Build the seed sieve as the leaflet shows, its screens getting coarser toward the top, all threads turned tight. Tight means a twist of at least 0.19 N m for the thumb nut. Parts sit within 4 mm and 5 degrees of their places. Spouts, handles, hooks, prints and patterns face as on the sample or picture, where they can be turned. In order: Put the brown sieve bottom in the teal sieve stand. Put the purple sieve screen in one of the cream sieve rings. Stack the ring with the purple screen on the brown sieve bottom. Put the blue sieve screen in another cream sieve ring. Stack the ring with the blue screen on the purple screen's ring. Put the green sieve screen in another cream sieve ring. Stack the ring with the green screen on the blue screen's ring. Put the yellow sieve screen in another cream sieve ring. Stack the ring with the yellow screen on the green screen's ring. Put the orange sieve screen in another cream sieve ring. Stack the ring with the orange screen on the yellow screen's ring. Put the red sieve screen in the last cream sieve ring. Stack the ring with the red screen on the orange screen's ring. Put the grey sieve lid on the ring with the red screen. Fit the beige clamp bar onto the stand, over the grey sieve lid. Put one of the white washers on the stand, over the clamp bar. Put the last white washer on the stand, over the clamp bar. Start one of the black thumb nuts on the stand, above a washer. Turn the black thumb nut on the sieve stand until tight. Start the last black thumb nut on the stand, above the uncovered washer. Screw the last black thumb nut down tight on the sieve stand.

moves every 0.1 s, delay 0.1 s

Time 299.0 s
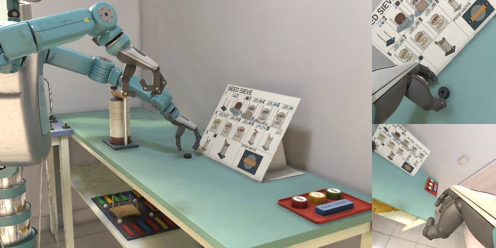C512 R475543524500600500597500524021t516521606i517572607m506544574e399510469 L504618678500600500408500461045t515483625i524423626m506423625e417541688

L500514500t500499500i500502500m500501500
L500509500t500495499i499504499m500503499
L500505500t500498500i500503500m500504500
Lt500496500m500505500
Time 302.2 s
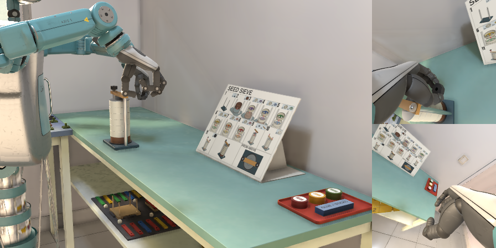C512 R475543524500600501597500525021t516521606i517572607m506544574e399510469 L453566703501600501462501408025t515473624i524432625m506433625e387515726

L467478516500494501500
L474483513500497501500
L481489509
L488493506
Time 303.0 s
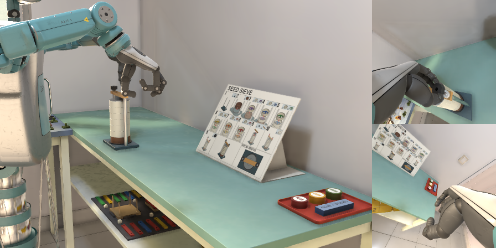C512 R475543524500600500597500524021t516521606i517572607m506544574e399510469 L436554711500600501472501404025t515473624i524432625m506433625e372511732

L497517502
L498515502
L499508500
L500505499
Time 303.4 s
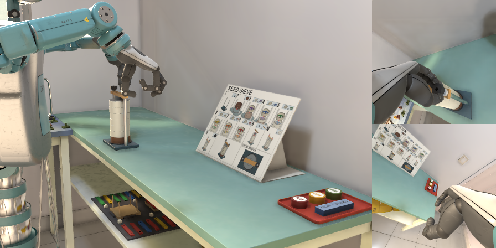C512 R475543524500600500597500525021t516521606i517572607m506544574e399510469 L436560712499600500472500404025t515473624i524432625m506433625e371513732

L500505500
hold
hold
hold
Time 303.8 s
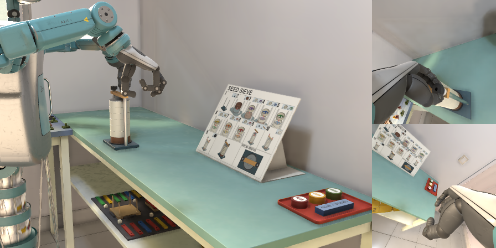C512 R475543524500600501597500525021t516521606i517572607m506544574e399510469 L435561711500600500472500404025t515473624i524433625m506433625e371513732

L500501500
hold
L502501499
L503501498
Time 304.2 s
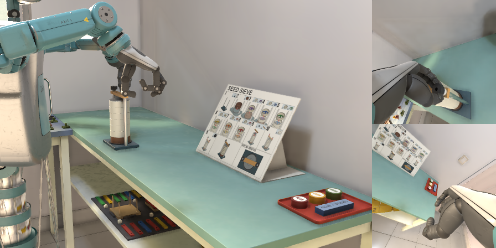C512 R475543524500600500597500525021t516521606i517572607m506544574e399510469 L435561711500600500472500404025t515473624i524433625m506433625e371513732

hold
L501502500t502488497i499508499
Lt502489497i499507499
Lt502488497i499508499
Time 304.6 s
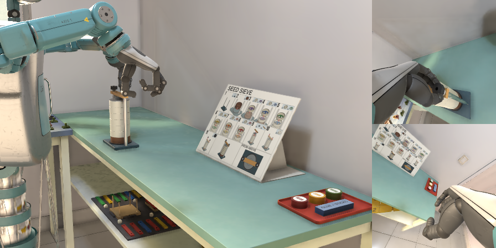C512 R475543524500600500597500525021t516521606i517572607m506544574e399510469 L436561711500600500472500404024t515473624i524433625m506434624e372513732

Li499508498
hold
hold
L500501499500521500500
L500502499500543500500
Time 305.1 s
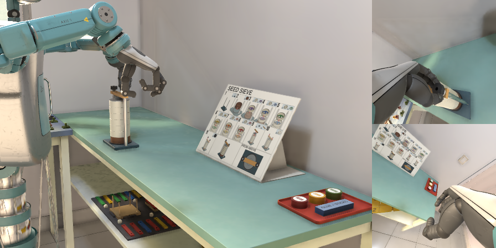C512 R475543524500600500597500525021t516521606i517572607m506544574e399510469 L436561711500600500472500404024t515473624i524433625m506434624e372513732

L500502500499553500500
L499501499500554500500
L499501499500554500500
L499502499500554500500
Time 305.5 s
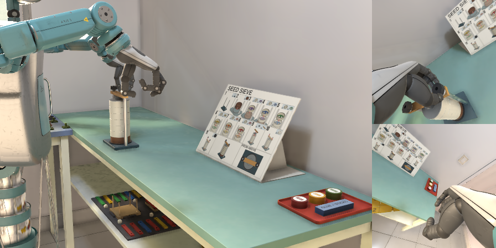C512 R475543524500600501597500525021t516521606i517572607m506544574e399510469 L436561711499600500419500442024t515472624i524433625m506434624e353514735

L499502499499551500500
L499501499499549500500
L499501499499547500500
L498502499500547500500t504488497
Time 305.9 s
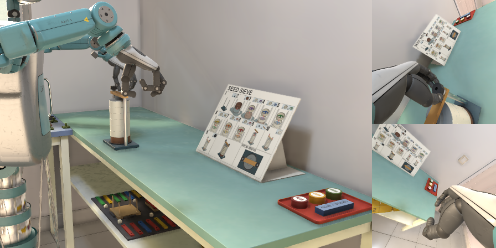C512 R475543524500600500597500524021t516521606i517572607m506544574e399510469 L436561711500600501402499519024t514472624i524432625m506433625e343515734

L498502499500548500500
L498502499500551501500e530496503
L498502499500553501500
L498501500500554501500
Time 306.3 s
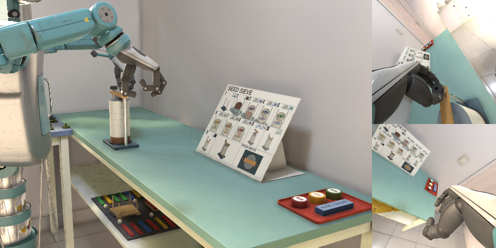C512 R475543524500600500597500524021t516521606i517572607m506544574e399510469 L436561711500600501430500572024t515472624i524432625m506433624e350514735

L498502500499555501500
L498502500500555501500
L498501500500544501500
L498501500500524501500
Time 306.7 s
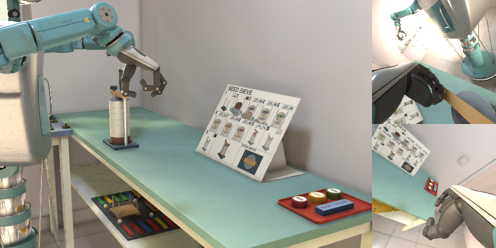C512 R475543524500600500597500524021t516521606i517572607m506544574e399510469 L436561711501600500508500600024t515472624i524432625m506434625e373514732

hold
hold
hold
L497502501t504490498i499507499
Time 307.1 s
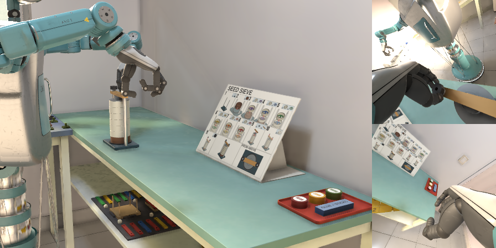C512 R475543524500600500597500525021t516521606i517572607m506544574e399510469 L437561711501600500521500598024t515472624i524433625m506434624e375514731

Lt502496500i500502500m500501500
L497502501t500501500i500499500m500499500
L497502501500498500500t500501500i500498500
L498502500500487500500t501501500i500497500m500498500
L498502500500473501500t501502500i500497500m500497500
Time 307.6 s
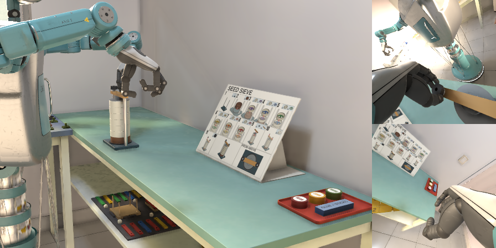C512 R475543524500600501597500525021t516521606i517572607m506544574e399510469 L436561711501600500520500598027t513475624i524432626m506433624e375514731

L498501499500459501500t501505500i500495500m500494500
L499500499500449500500t502508500i500494500m500491501e453497508
L500499499500445499500m500494501
L501499499500445499500t501504500
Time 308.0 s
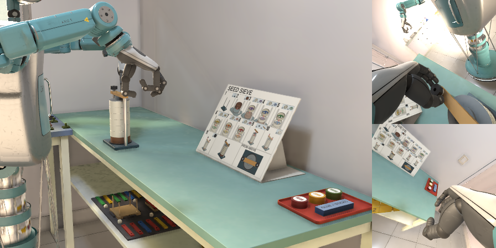C512 R475543524500600501597500525021t516521606i517572607m506544574e399510469 L436562711500600501458499591040t515480625i524426626m506426625e356514735

L501499499499447499500t500501500
L501499499499450499500
L501500499499452500500
L501500499499452500500
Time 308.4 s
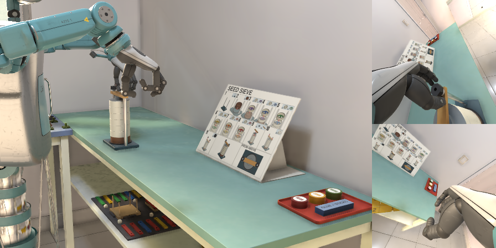C512 R475543524500600500597500524021t516521606i517572607m506544574e399510469 L436562711499600501408499538044t515483624i524424626m506424625e344515734

L502500500500452500500
L502499501500451499500
L502499501500449499500
L501500501500447499500e537496501
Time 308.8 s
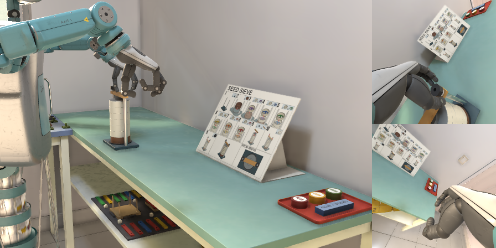C512 R475543524500600500597500524021t516521606i517572607m506544574e400510469 L437562710499600500405499470044t515483625i524424626m506424625e349515735

L501500501500445500500
L501499501500444500500
L501500501501451500500e552496491
L500500501501471501500
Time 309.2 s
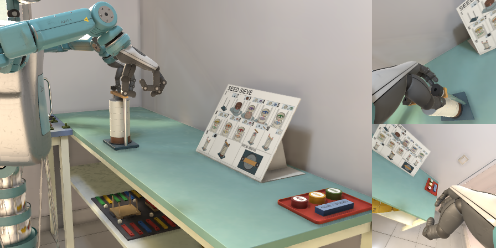C512 R475543524500600500597500524021t516521606i517572607m506544574e399510469 L437562711500600499453499412044t515483625i524424626m506424625e369513733

hold
L499500500
L500500500500500500500
hold
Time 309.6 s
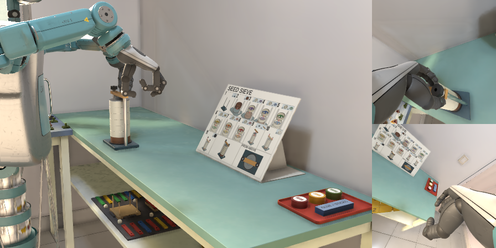C512 R475543524500600500597500525021t516521606i517572607m506544574e400510469 L437561711500600500468500405044t515483625i524424626m506424625e371512732

Lt500498500i500502500m500501500
L499500500t500494500i500506500m500505500
L498498500
L498498500t500495500i500506500m500505500
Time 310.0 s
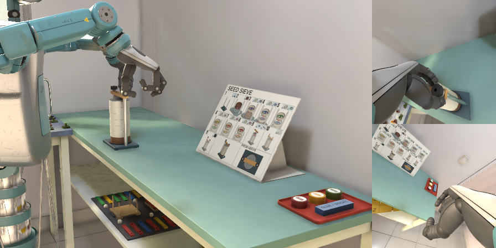C512 R475543524500600500597500525021t516521606i517572607m506544574e400510469 L437561711500600500468500405038t515480625i524427626m506427626e371512732

L499500500t500496500i500506500m500505500
Lt500496500i500506500m500505500
Lt500496500i500501500m500505500
Lt500495500m500503500
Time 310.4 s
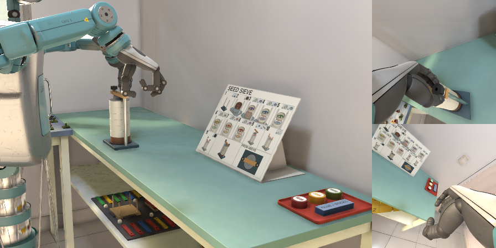C512 R475543524500600500597500524021t516521606i517572607m506544574e400510469 L436561711500600500468500405028t515475625i524432626m506432626e371512732

Lt500496499i499504499m500502499
Lt500492498i499508498m500504498
Lt500492498m500505498
L500500499500504500500t500491498i499508498m500506498
L500500499500510500500
L500500499500523500500t501490497i499508498
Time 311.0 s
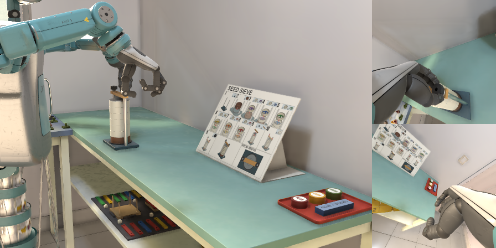C512 R475543524500600500597500525021t516521606i517572607m506544574e400510469 L436561711500600500464500407025t515474624i524433626m506433625e369512733

L499500499499538500500t501488497m500506498
L499500499499548500500t502487497i499509498m500507498
L499500499500551500500
L499500499500551500500
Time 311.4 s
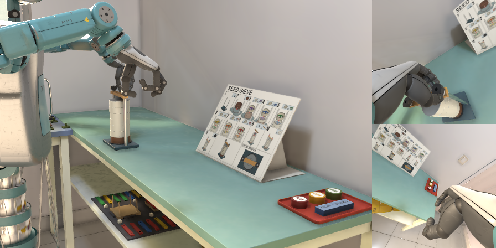C512 R475543524500600501597500525021t516521606i517572607m506544574e399510469 L436561711499600500421499439025t515473624i524434626m506433625e352514735

L499500499499551500500
L499500499499550499500
L499500499499548499500
L499500499499547500500
